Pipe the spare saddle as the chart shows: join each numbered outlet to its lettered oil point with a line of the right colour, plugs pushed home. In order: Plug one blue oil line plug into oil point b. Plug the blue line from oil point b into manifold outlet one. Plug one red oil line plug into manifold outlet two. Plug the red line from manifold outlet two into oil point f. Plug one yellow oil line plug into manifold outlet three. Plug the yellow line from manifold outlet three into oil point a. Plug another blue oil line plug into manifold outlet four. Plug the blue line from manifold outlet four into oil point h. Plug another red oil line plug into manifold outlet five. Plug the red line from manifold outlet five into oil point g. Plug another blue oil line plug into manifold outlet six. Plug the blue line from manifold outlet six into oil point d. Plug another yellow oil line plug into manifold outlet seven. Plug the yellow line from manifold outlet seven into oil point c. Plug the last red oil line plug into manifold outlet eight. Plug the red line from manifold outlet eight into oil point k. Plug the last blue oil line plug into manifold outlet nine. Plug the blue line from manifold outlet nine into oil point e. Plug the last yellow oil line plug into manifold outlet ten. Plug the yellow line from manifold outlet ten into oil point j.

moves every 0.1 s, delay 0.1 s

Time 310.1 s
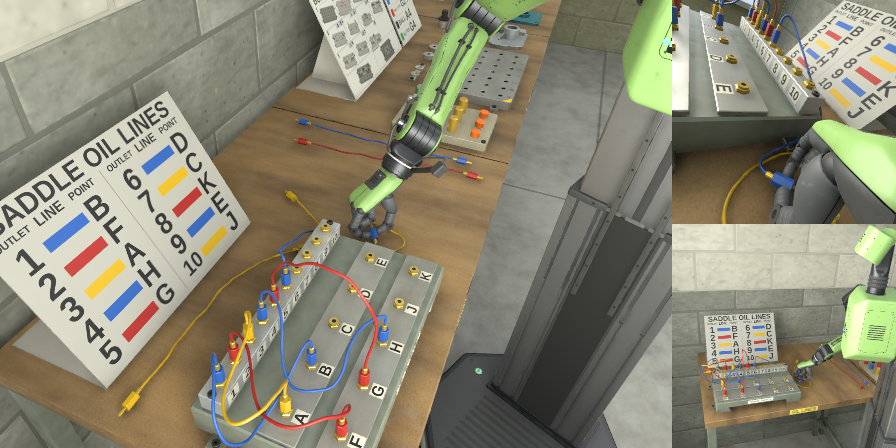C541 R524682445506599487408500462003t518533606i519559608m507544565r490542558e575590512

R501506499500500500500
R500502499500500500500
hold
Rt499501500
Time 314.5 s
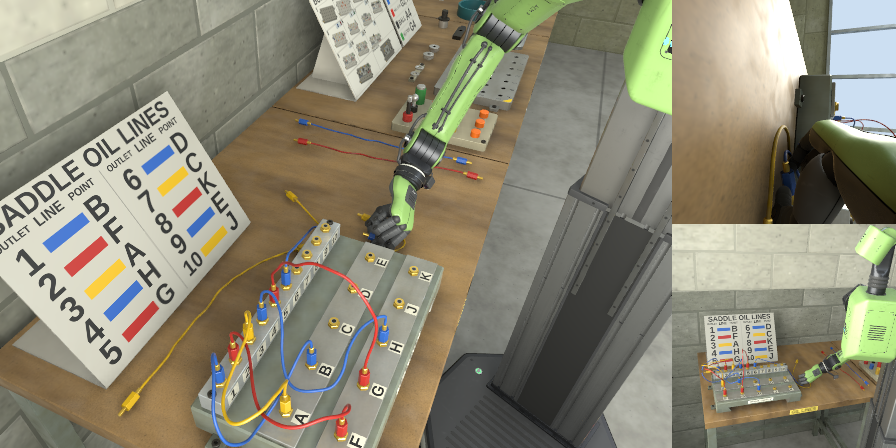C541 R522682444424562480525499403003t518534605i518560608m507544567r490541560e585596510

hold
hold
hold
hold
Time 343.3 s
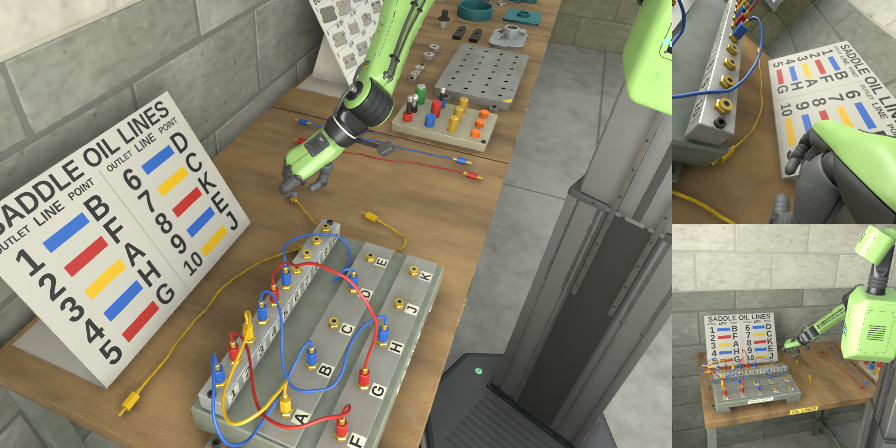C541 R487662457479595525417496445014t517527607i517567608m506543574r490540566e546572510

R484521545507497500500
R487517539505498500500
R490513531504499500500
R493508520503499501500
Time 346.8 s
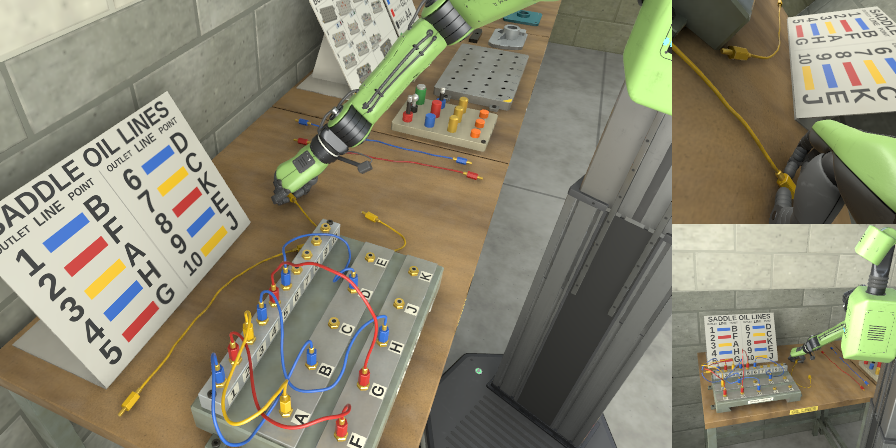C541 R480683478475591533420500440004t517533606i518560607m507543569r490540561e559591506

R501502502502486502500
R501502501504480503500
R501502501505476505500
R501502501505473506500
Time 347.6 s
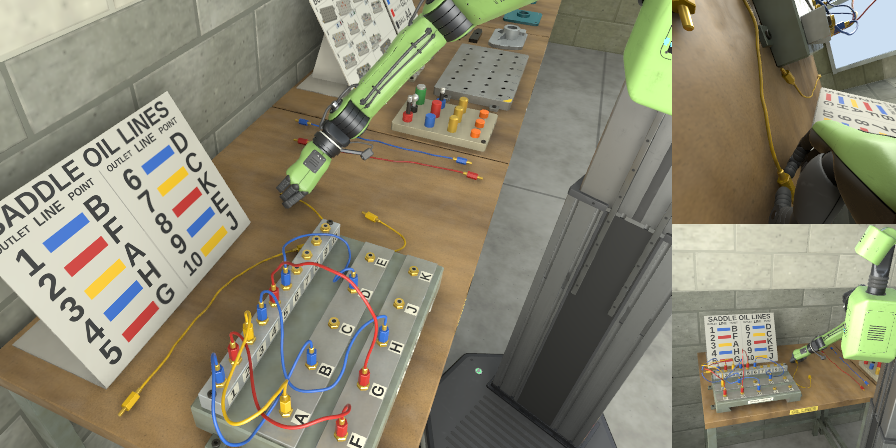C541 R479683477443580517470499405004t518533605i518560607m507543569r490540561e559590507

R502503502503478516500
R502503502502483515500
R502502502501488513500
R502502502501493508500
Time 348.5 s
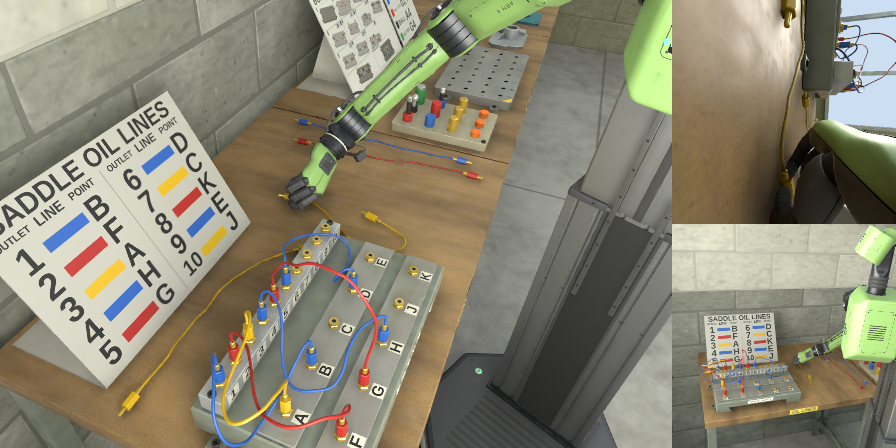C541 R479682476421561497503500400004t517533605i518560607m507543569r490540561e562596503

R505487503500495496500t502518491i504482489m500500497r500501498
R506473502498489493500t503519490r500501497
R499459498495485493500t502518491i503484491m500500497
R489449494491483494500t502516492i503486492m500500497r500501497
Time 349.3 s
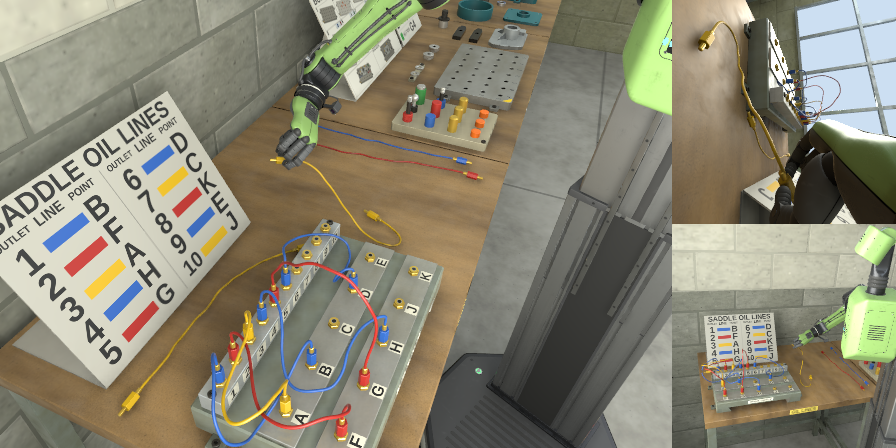C541 R475654473437568463536484408002t518535606i519558607m507544564r490543556e546574509

R488435491495482494500
R489435490497483494500
R489435489499484494500
R491436488500485495500
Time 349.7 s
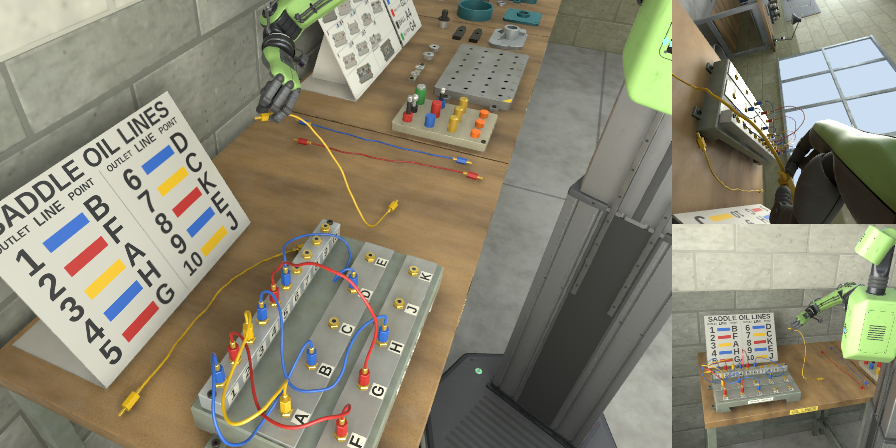C541 R470627469456570444557474422002t518535606i519558607m507545563r490543556e534559504

R494436485501485495500
R498437481501485494500
R509445474499484492500
R522457467496483488500
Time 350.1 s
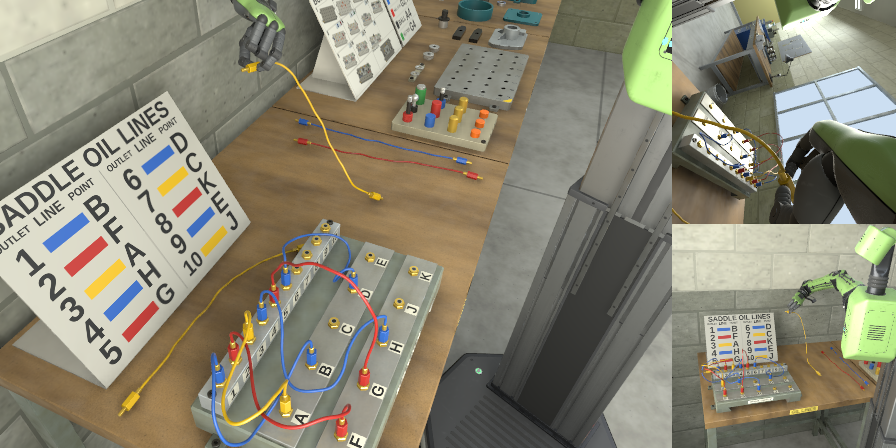C541 R468600462476574437570469436002t518535606i519558607m507545563r490543556e525544496

R535475464494485483500
R544492463494487478500
R548505463496491475500
R547513462499496473500
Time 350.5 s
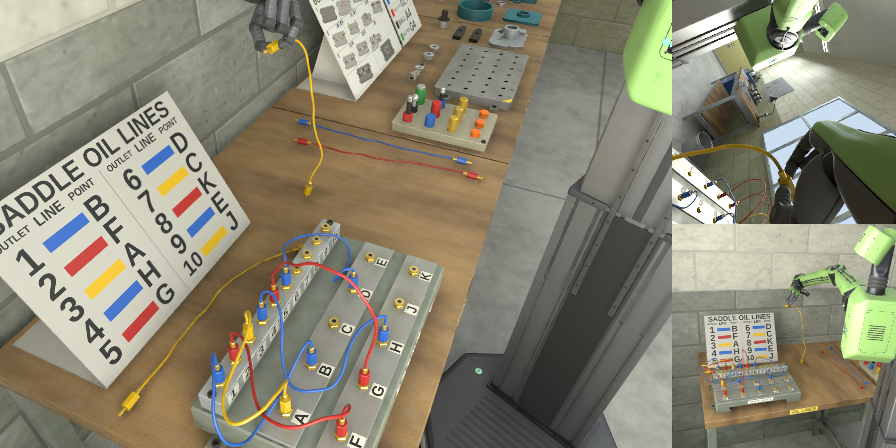C541 R482588447508572431573448455002t518535606i519558607m507545563r490543556e524540495

R540521459502504474500
R531527457505511475500
R520530460506517478500
R510532465507520480500
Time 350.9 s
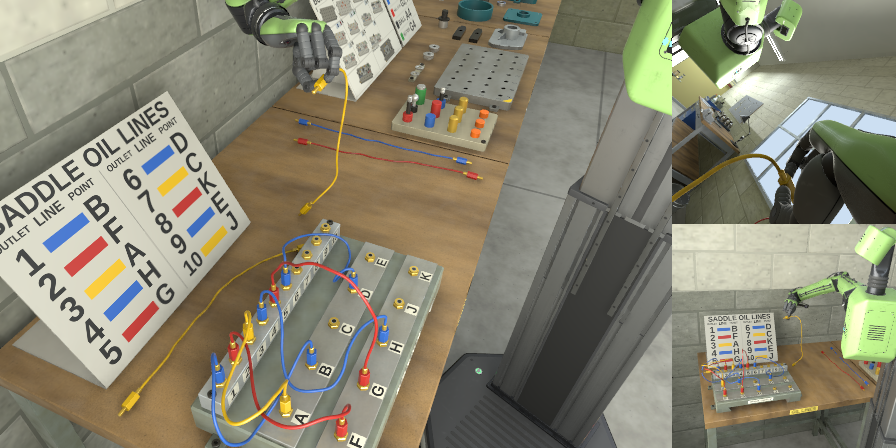C541 R500596430532566432547427451002t518535607i519558607m507545563r490543556e527550499

R502533470507523482500
R497533473507524483500
R493532476506525483500
R491531479506525484500
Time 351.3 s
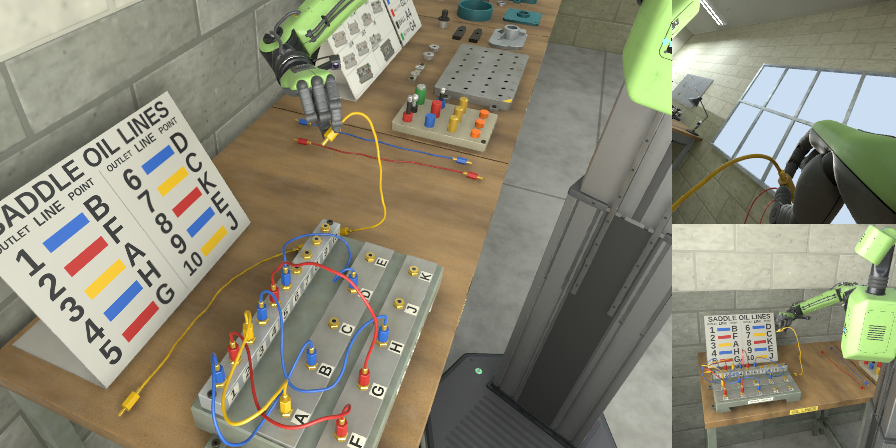C541 R503609417529565429509425435002t518535606i519558607m507545563r490543556e533562503

R490530482505525484500
R490530484505525484500
R490529486504525483500
R490528488503525483500
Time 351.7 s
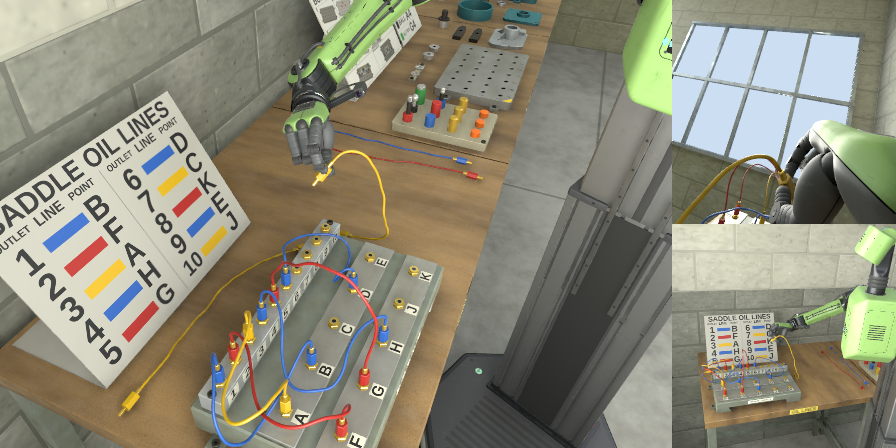C541 R499621409519564426467433434002t518535606i519558607m507545563r490543556e541574505

R490527489503525484500
R491525491502525484500
R491523492501525483500
R492521493501525483500
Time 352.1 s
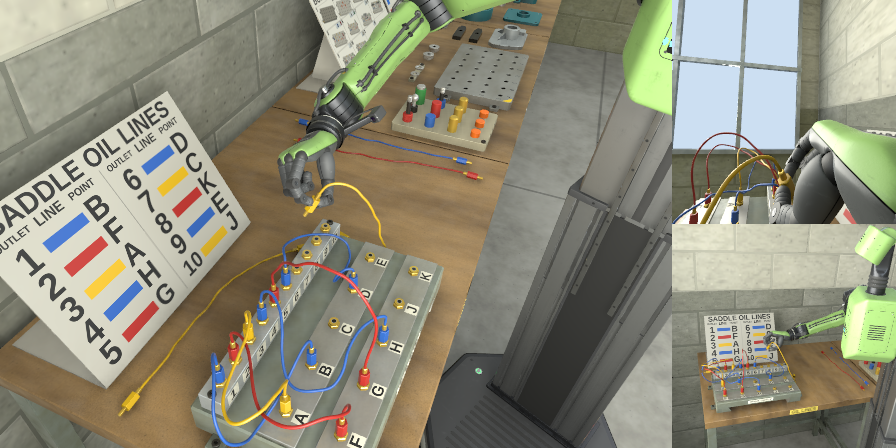C541 R495632404507564423430448450002t518535606i519558607m507545563r490543556e549586504

R493521494501524484500
R493521496500524484500
R493520497500524484500t501517489i503484490
R493519498500524484500t501518489
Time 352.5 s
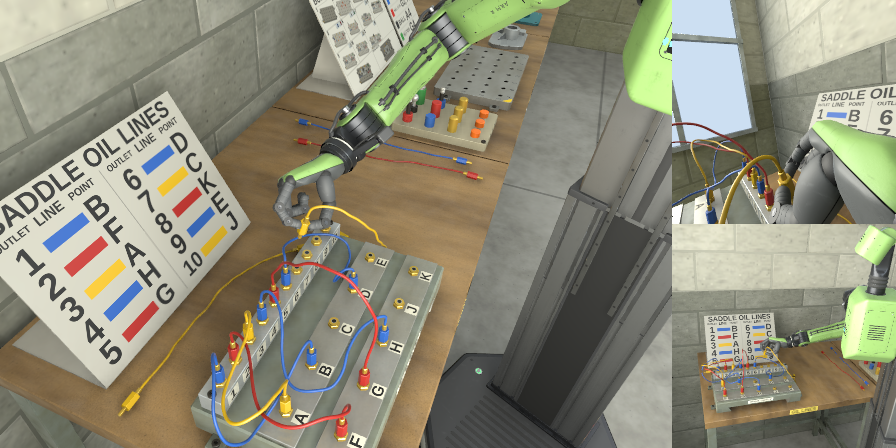C541 R491641402495564423407469480002t518535606i519558607m507545563r490543556e558599500

R494516497500522484500t501516490i503485491
R496514498500520486500t501515491i503486491
R498511498500516488500t501516491i503485491
R500508498500512491500t500512493i502489493m500500499
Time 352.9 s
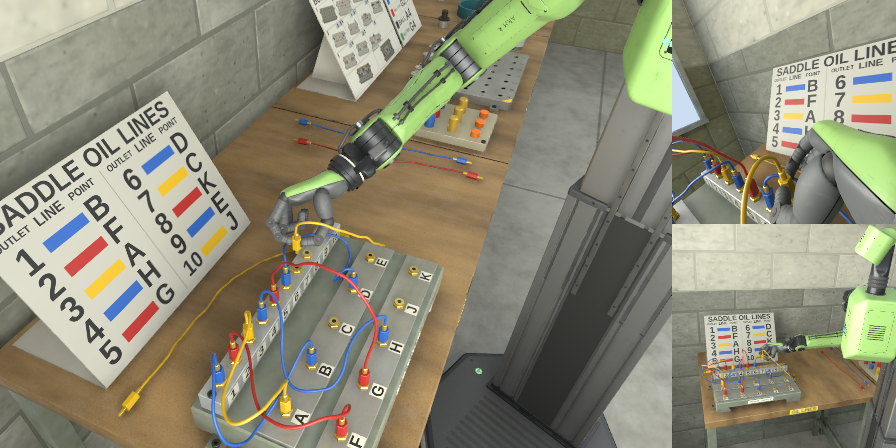C541 R488649401485565426401492512002t518535606i518558607m507545563r490543556e564609492

R500504499500507495500t499508496i501492496r500500499
Rt501509495i502491496
R500500500
Rm500500501r500500501
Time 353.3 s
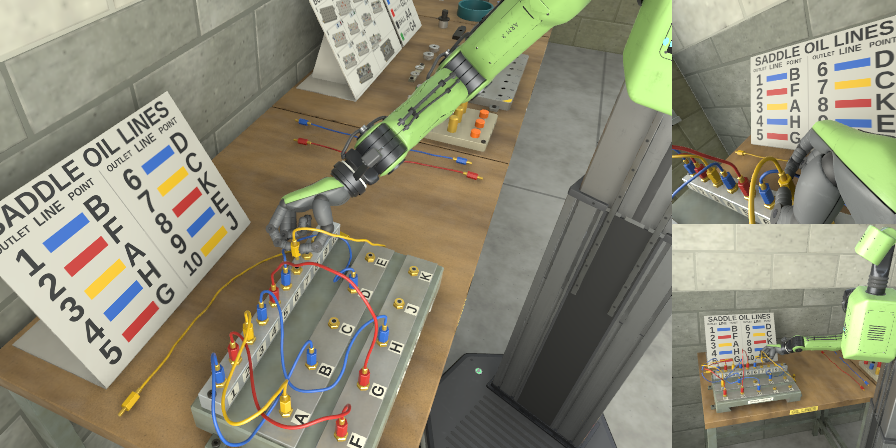C541 R488651401483567428403500523003t517534606i518558607m507545562r490543555e566613488

R500501499500499501500
R501504499496494504500
R501507499492490507500
R501507500494492505500t501511494i501490495
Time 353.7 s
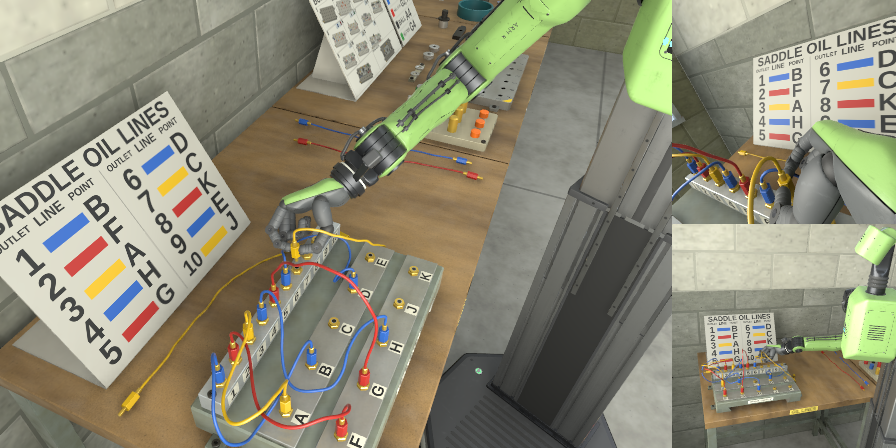C541 R488651400484565426402498520003t518534606i519558607m507545563r490543556e566612488

R500505500t501513493i501489494
R500506499t501515492i502487493
R500506499500500500500t501510495i502491496m500500499r500500499
R500506499
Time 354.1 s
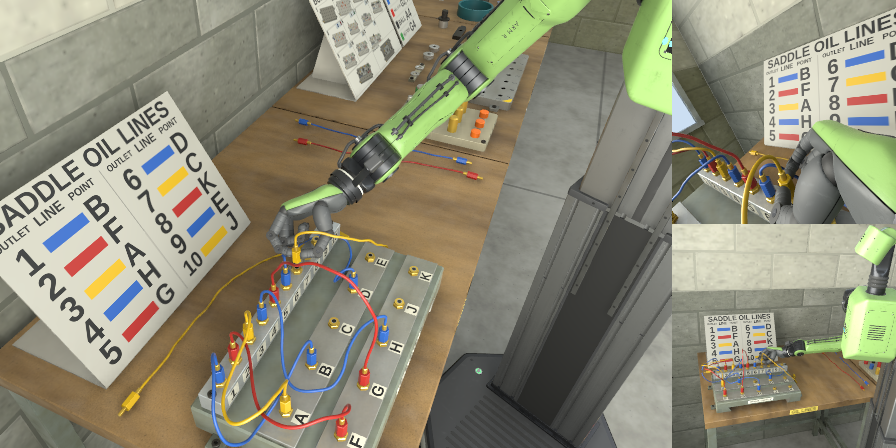C541 R488654400486560421401495513002t518534606i518558607m507545563r490543556e567613488

R500506500
R500505500505502499500t501510495i501490495
R500504500509503498500t501512494i502488494m500500501r500500501
R500503500511504498500t501514493i502487493
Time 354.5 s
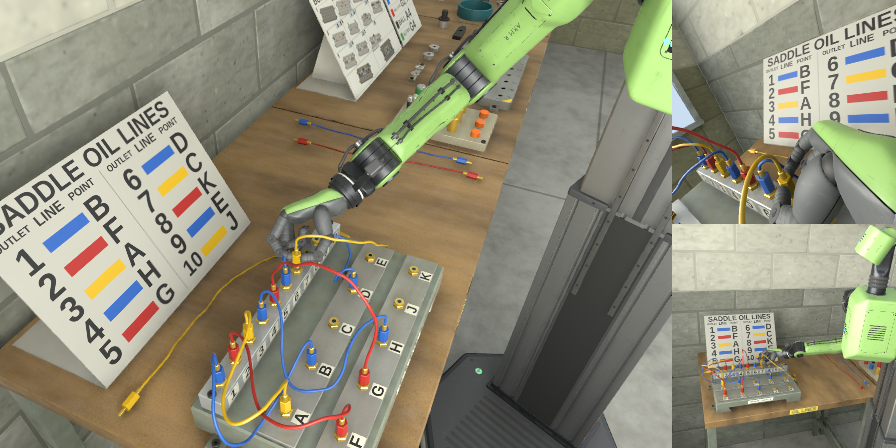C541 R488655400485561422401494514002t518534606i519558607m507545562r490543555e568614487

R500501500511504498500t501516491i502485491
R500500500512503498500t501519489i499484490
R500501500511502498500t501520488i499483489
R501504502507501498500t502519489i502483489
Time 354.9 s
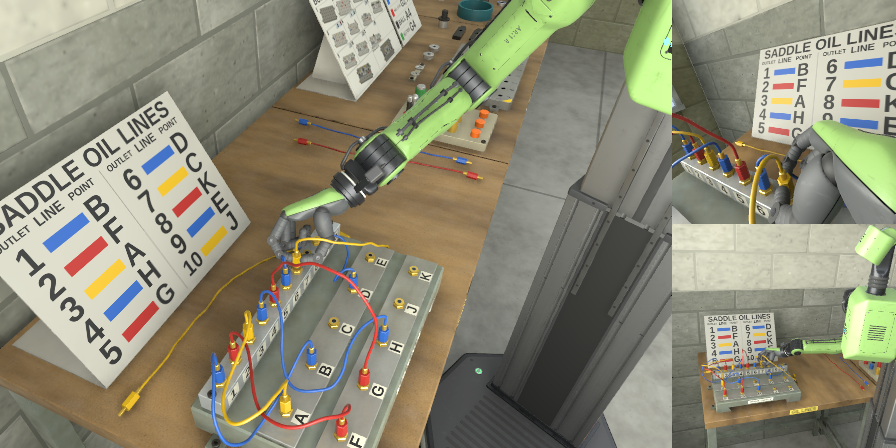C541 R488656400484573434402494518002t518534606i520558608m507545563r490543556e568616484

R502506503t502521488i503481488
hold
R501506503t501520488
hold
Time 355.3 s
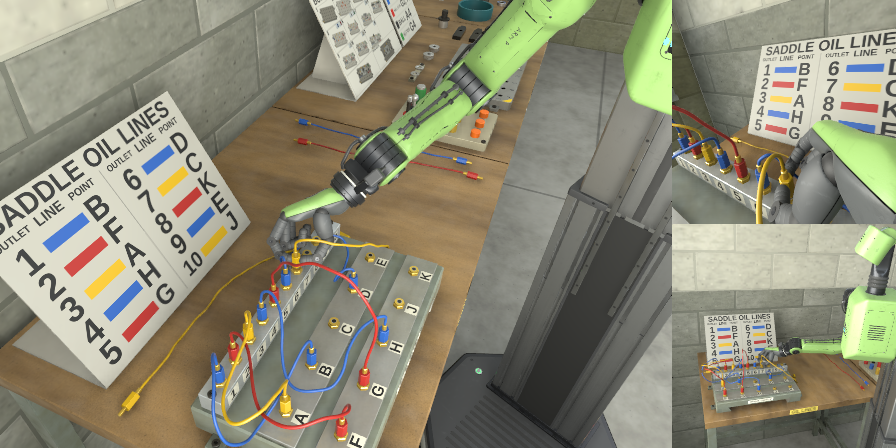C541 R488656400484577438402494518002t519535606i519559608m507545563r490543556e568616482

hold
R501503502496498501500
R500501502493497502500t501521487i504480486
R500502502494497502500
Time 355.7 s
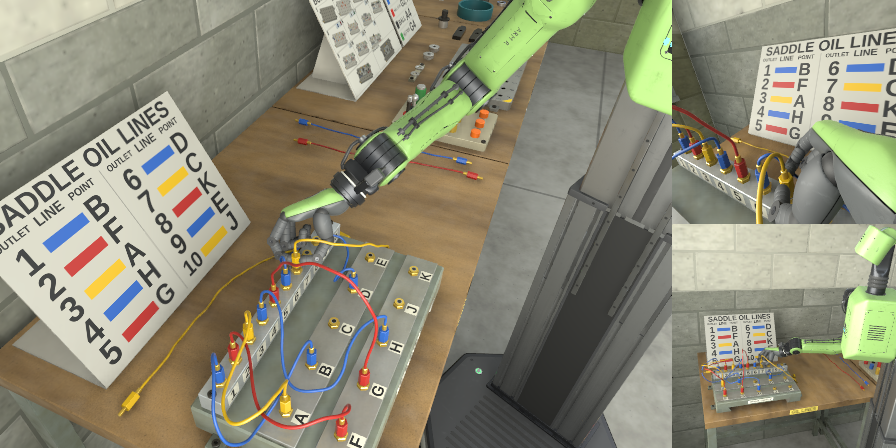C541 R488656400484576437402493517001t519535606i519559608m507545563r490543556e568616483

R501504502
R501505502
R501506502
R502508503
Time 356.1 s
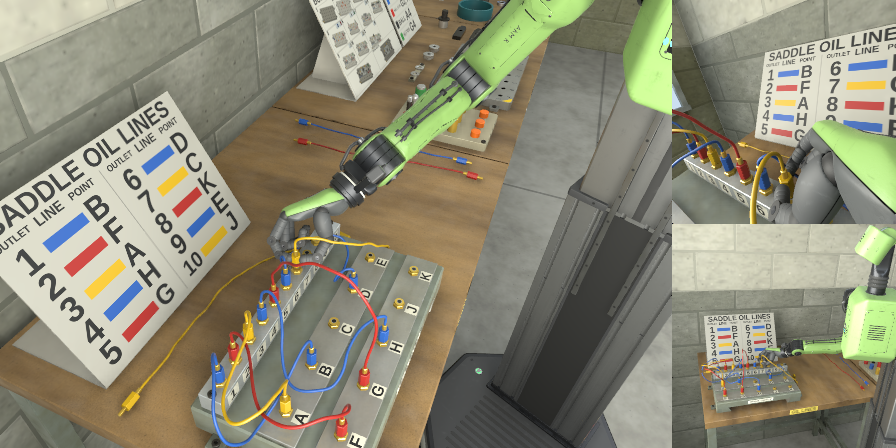C541 R488656400484571432401492515001t519535606i518559608m507545563r490543556e568615485

R502511503501500499500
R502513504
R502514504
R502515504
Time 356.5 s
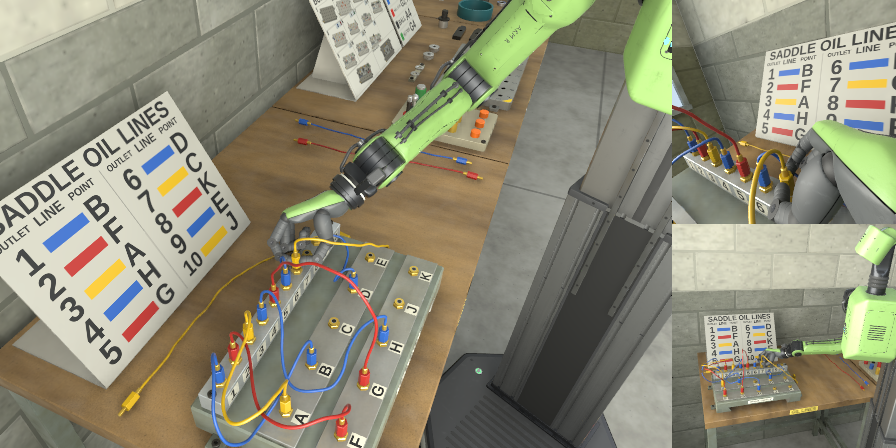C541 R488657400484571432401491514001t521537605i518559608m507545563r490543556e568615485

R502514504
hold
R502513504501501498500
R500509503
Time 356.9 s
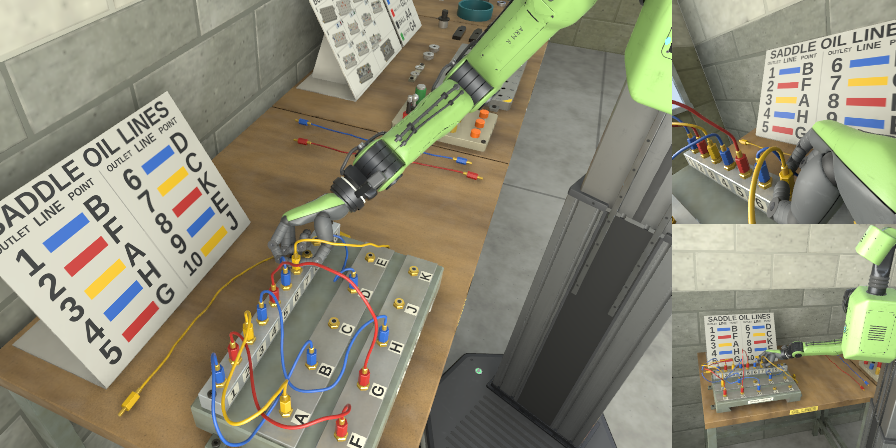C541 R489659400484571431401491513000t522538604i518560608m507545563r490543556e569616484

R499505502501502498500
R499502501
R499501501
R500504502
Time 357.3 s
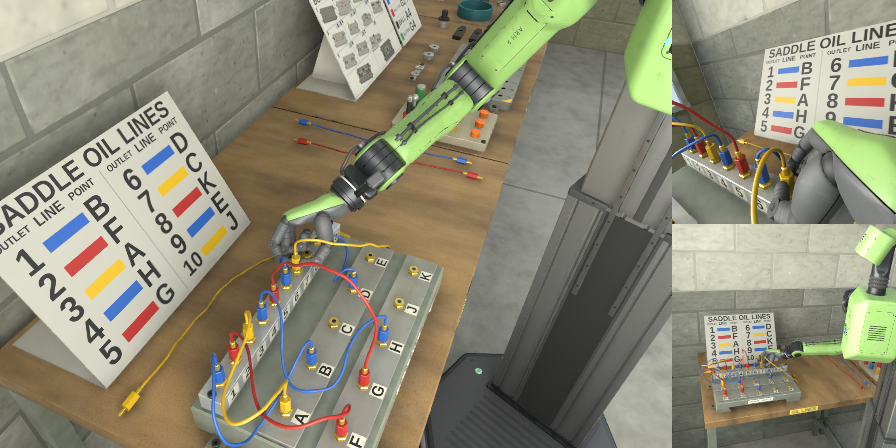C541 R488659400484572432401492514000t521537605i518560609m507545563r490543556e569616484

R501509503
R502512503500500499500
R502513504
R501510503
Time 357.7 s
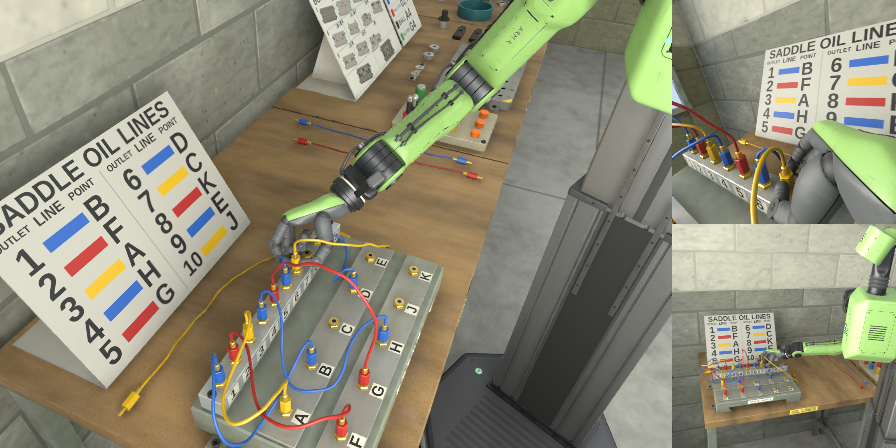C541 R488659400484571431401491514000t521537604i518560608m507545563r490543556e569616484

R500506502
R500505502
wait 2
Rt499516491i504481487m500500501
Rt498506498i502491494m500499505r500498504
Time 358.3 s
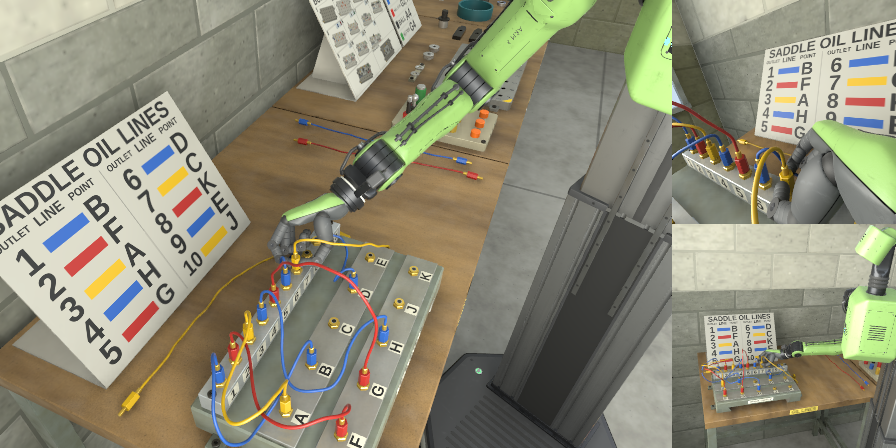C541 R488659400484572432401492514000t521537605i518560608m507545563r490543556e569616484

Rt496494502i499503498m500500506r500497507
Rt496491501i499508499m500498508r500499506
Rt496490502i499509500m500499507r500499506
Rt498492501i499508501m500498504r500500505
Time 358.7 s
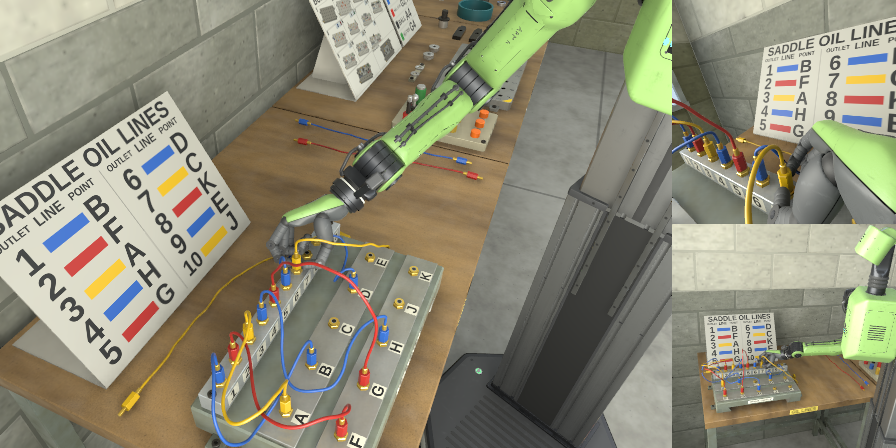C541 R488660400485572432401492514008t518531606i518564607m507544570r490541562e569616484

Rt499496501i499505501m500500503r500499504
Rt500499500r500500504
R501499507
R503492519500500499500r500500503
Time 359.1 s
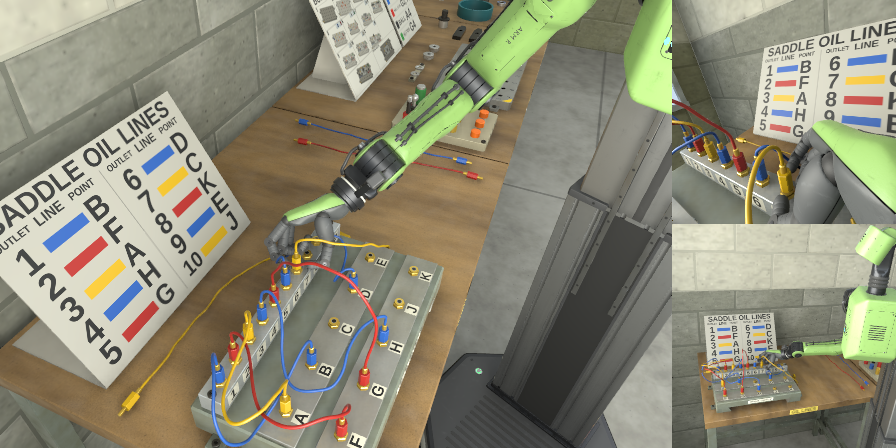C541 R489659401485572432401492514016t517526607i517570608m507543574r490540565e569616484

R507489533501497498500
R513490545502492497500i500499500r500500499
R515494549503486495500i500498500
R514497544504480493500i500497500
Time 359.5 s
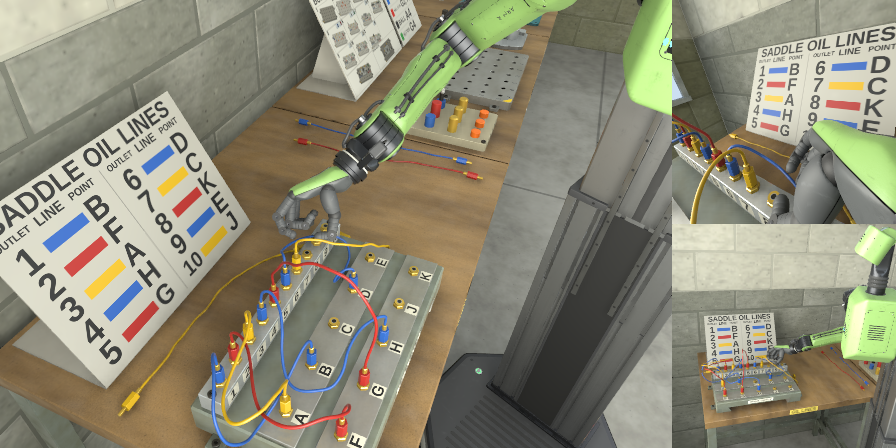C541 R493656416493574434400496506016t517526607i517570608m507543575r490540567e563601500

R513500535504476492500
R513501527502475492500
R511500526501476494500
R508499531501477495500
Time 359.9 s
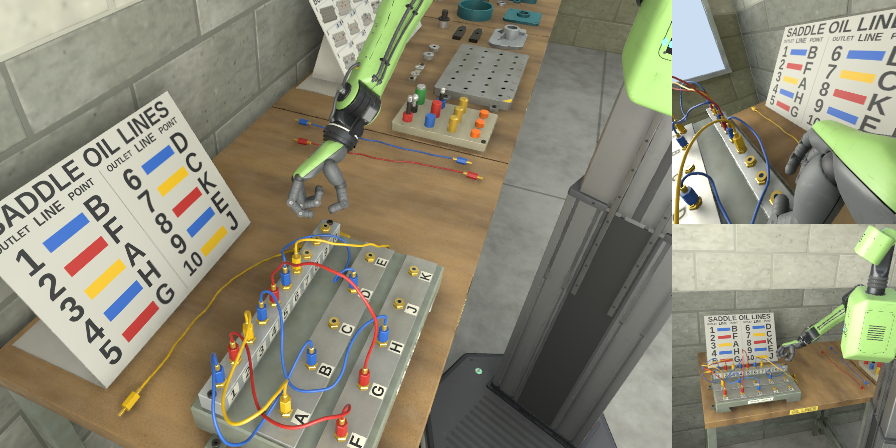C541 R499656431523576440404507472014t517526607i517568608m507543575r490540566e547572510

R500501533507481499500
R489507531517489504500
R484513525523496508500
R488516521526499511500
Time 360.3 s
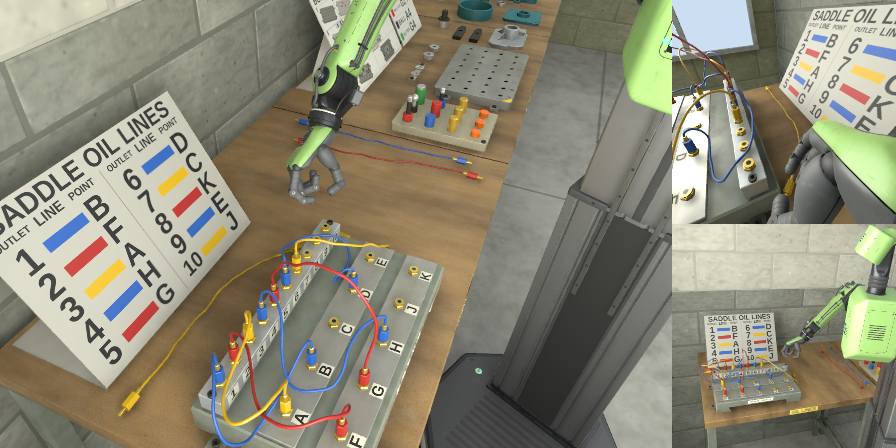C541 R498658445534585459412512454014t517526607i517567608m507543575r490540566e537559507

R496515519525500513500
R502512519525501513500
R506508520524501513500
R508504521524500512500
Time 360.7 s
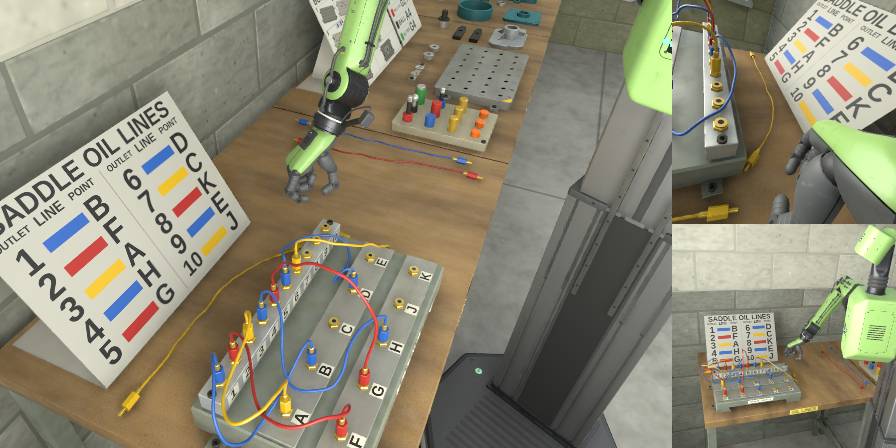C541 R496664455516598493410512459014t517526607i517567608m507543575r490540566e532553503

R510500522523500511500
R511496521521501510500
R511494520518501508500
R510493517515501506500
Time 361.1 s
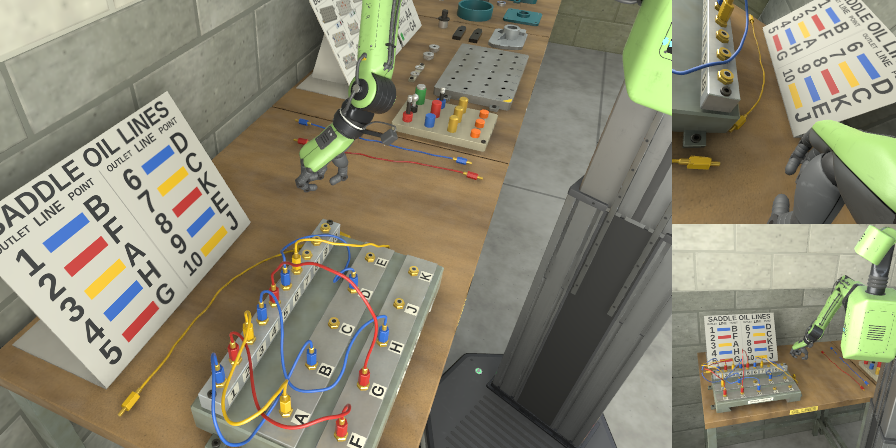C541 R499664465501597525408510463014t517526607i517567608m507543575r490540566e531553503

R507495511510500503500
R503498505505500501500
R500499501
hold
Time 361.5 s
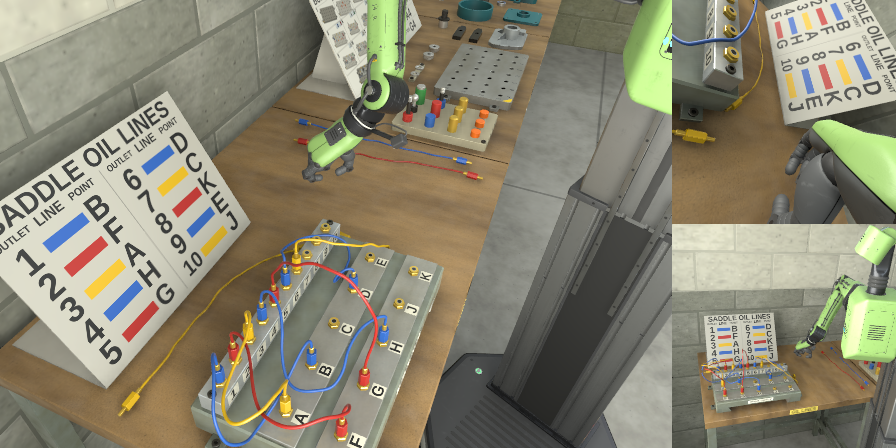C541 R501662470497593536407510464014t517526607i517567608m507543575r490540566e531552502

hold
R504501502498506502500t499495500i499506500
R507501504495512503500e522516518
R510502506493518504500e532523523
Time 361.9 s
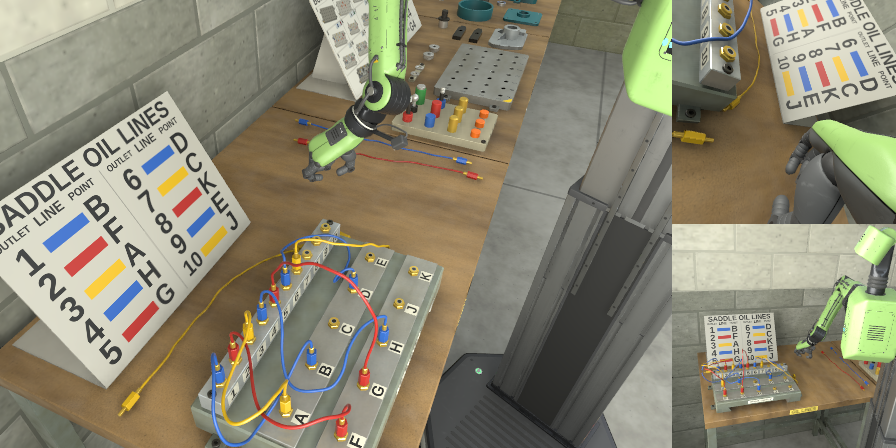C541 R502663470497594535405508470018t517524607i517570608m507543575r490540566e531553503

R511503506492522505500t500498500e537529523
R512505506493524506500
R512505505494526506500
R512506504495527505500
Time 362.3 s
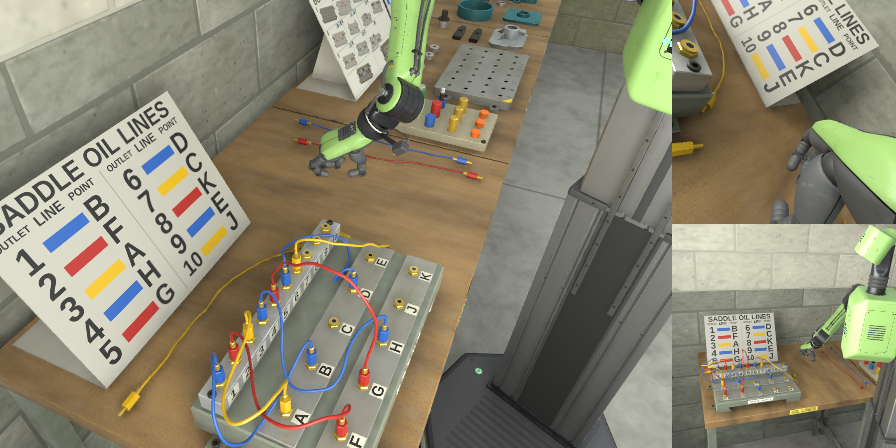C541 R507664473500597525400499502023t516521607i516573608m507543575r490540566e546564512

R513507504496527504500
R515508503498527503500
R516508502499527502500
R515508501500525501500
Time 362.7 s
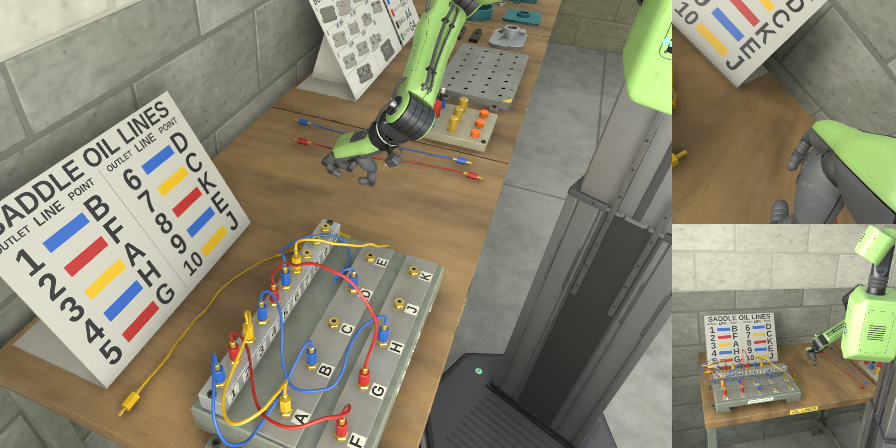C541 R514668474503598519409495541023t517521607i516573608m507543575r490540566e562582513

R514508501501523500500
R512506501502518499500
R509504500502513499500
R505502500502508499500
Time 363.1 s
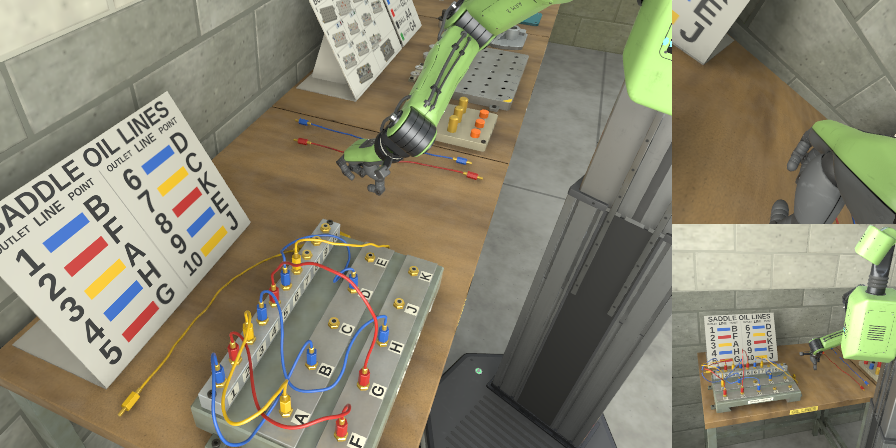C541 R520671474509598519426494567023t517521607i516573608m507543575r490540566e570596507

hold
R500500500500500500500
hold
hold
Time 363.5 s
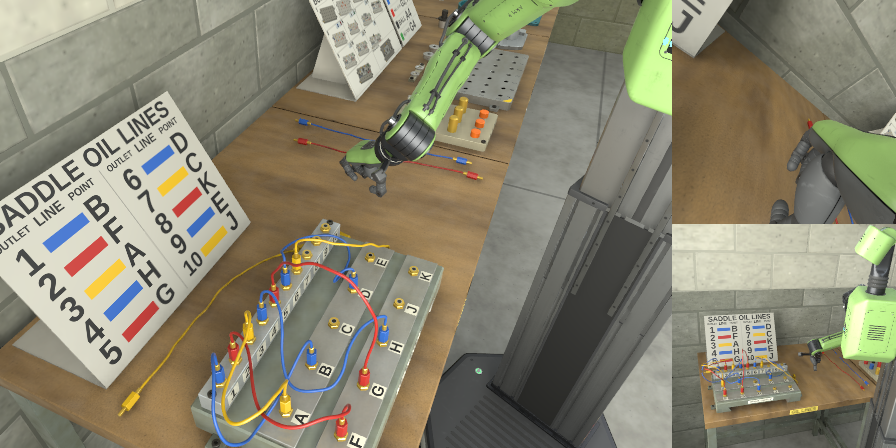C541 R520671474510598519429493570023t517521607i516573608m507543575r490540566e572599505

B500500501
B500500511
B500500528
R499499499 B500500546
B500500556
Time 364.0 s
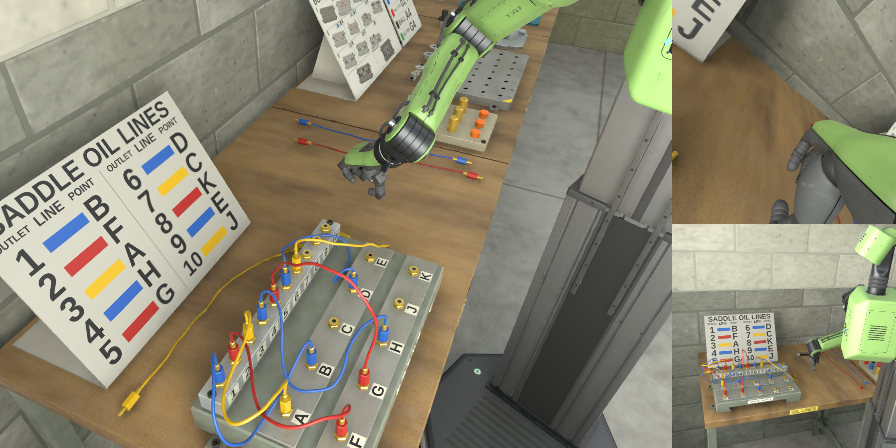C541 R519671471509598520426493567023t517521607i516573608m507543575r490540566e569598503

B500500557
R500500499 B500500550
B500500534
R501500501 B500500515
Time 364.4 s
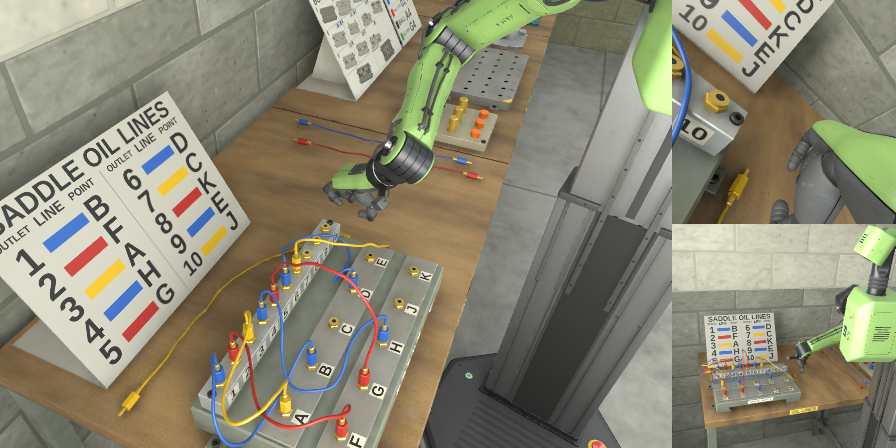C541 R512671451506598521417493555023t517521607i516573608m507543575r490540566e557599492

R501500502
hold
hold
hold
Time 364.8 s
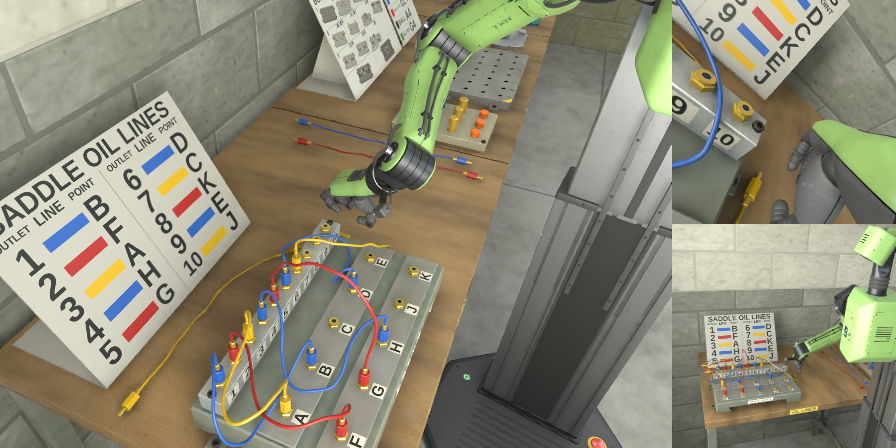C541 R512671448505598521415493552023t517521607i516573608m507543575r490540566e555598490

hold
R497506497499500499500
R494513494499500498500
R495517494498500497500
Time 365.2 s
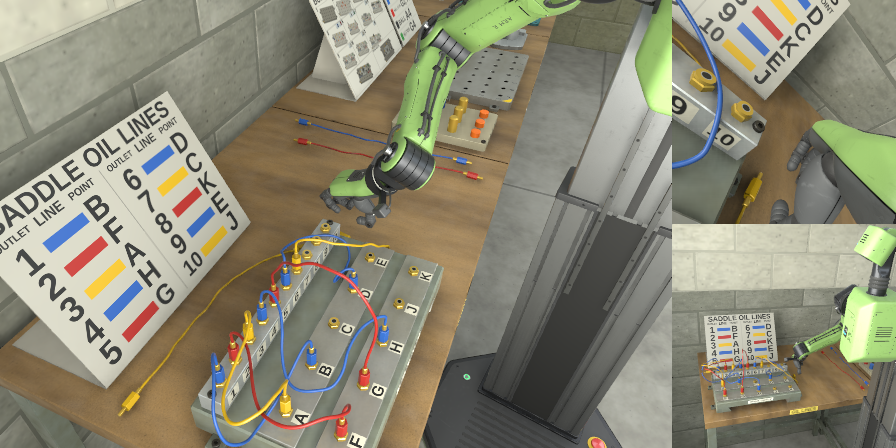C541 R511672448506598521415494553023t517521607i516573608m507543575r490540566e555599490

R496518495498500497500
R498517498
R500513499499501498500
R501507500
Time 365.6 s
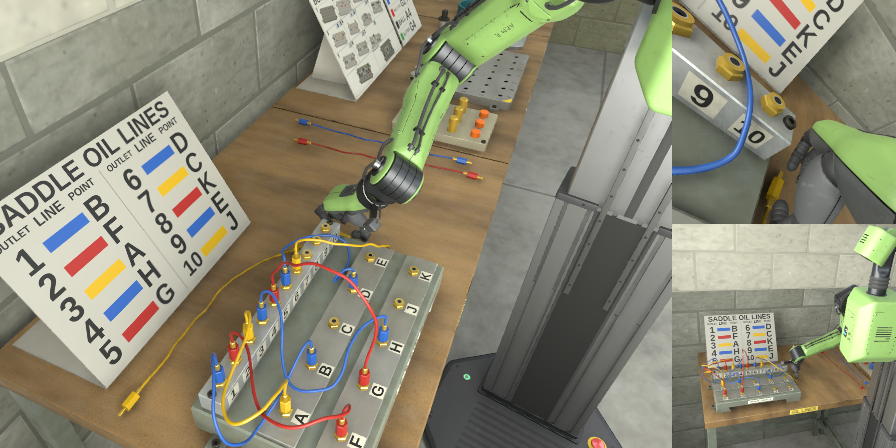C541 R510679446510598519415498553023t517521607i516573608m507543575r490540566e557604486

hold
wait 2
Rt500501500i500499500
Rt501505500i501495500
hold
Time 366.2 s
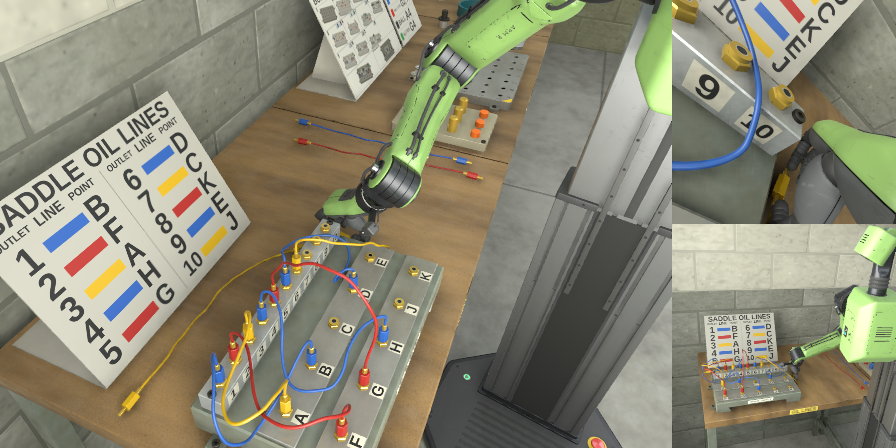C541 R510681446511598518415499553022t516521606i516573608m507543575r490540566e558605485

Ri501495500
Ri500495500
Rt500502500i500495500
Rt500502500i500495500
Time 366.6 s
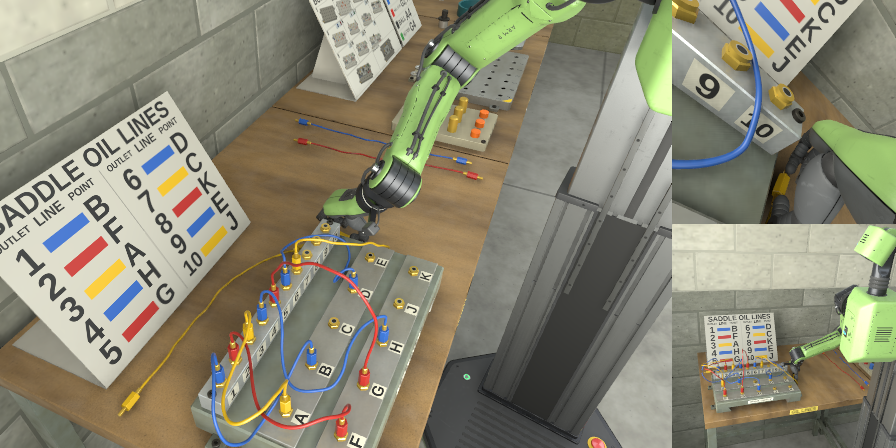C541 R510681446511598518415500553015t517525606i517567608m507543575r490540566e558605485

Rt500503500i500500501
Rt501504500i500501500
hold
Rt501504500
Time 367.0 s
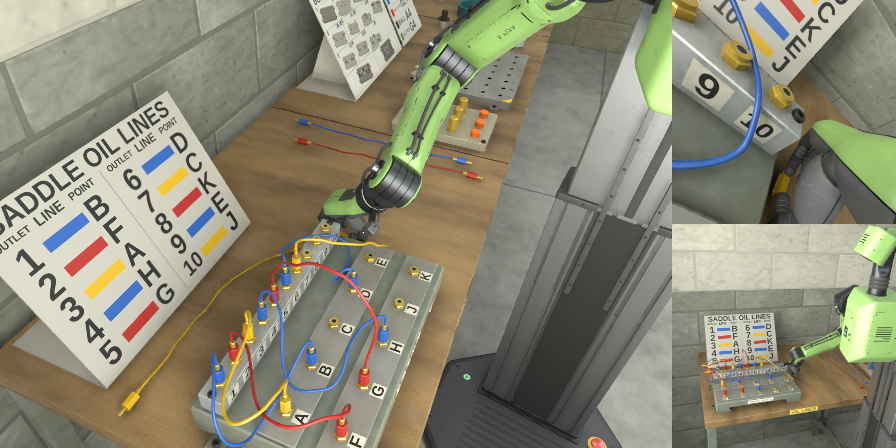C541 R510681446511598518415500553011t517528606i518565608m507543575r490540566e558605485

hold
Rt500500499i500498499m500500499
Rt501502499i501495498m500500497r500500497
hold
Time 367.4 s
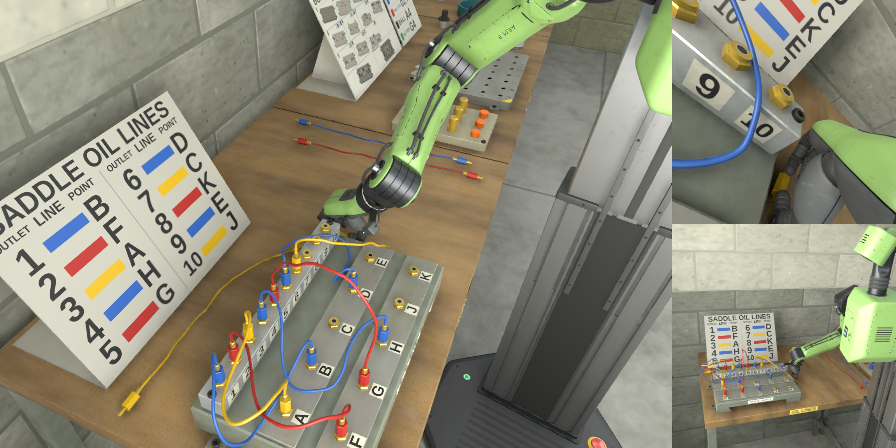C541 R510681446511598518415500553009t517530606i517566608m507543574r490540566e558605485

Rt501504499m500500497r500500497
Rm500500497r500500497
Rt500504499i500496499m500500497r500500497
Rm500500497r500500497
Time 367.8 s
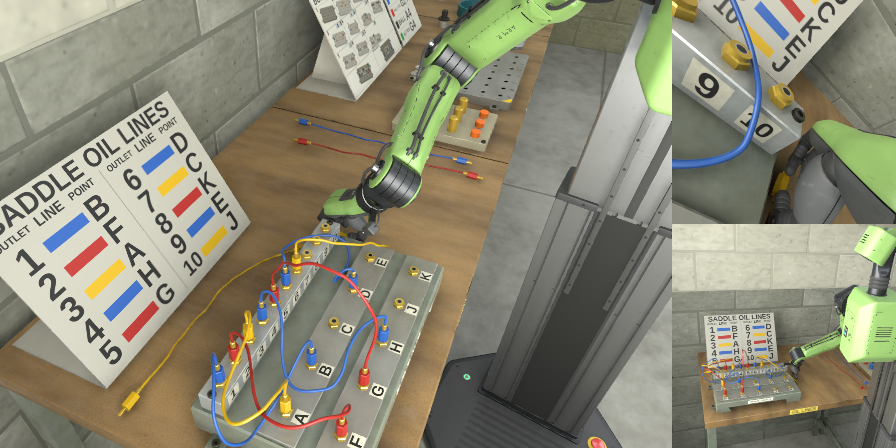C541 R510681446511598518415500553009t518530606i518565607m507543571r490540563e558605485

Rm500500497r500500497
hold
Rm500500497r500501497
R501500504501498500500
